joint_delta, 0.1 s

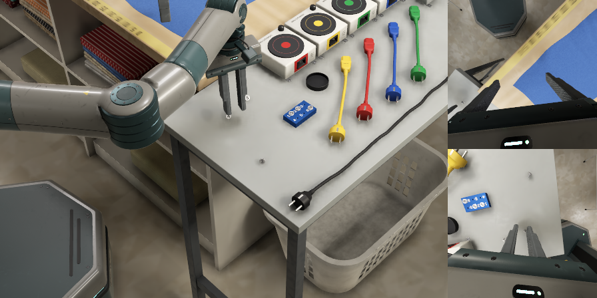R joints 96 27 -93 86 -88 93 133, 681 -156 44, 3 -7 -100, -97 -26 -1, 24. L joints 101 37 -85 110 103 -98 74, 550 162 129, 0 0 -100, 0 100 0, 128. Torso joints 595. Camera 546 -1374 1235, 6 67 -74, 99 -13 -4

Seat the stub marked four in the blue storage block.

R484523513521517481550500
